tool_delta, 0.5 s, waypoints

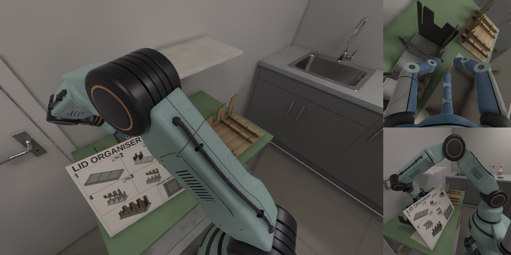R -230 475 474, 49 72 48, 72 -3 -69, 28, tips 0 -22 146, 20 11 146, -18 11 147. Base. Camera 685, 0 72 70, 100 0 0

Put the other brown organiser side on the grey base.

R618579471499507502501t500500500i500500500m499500500
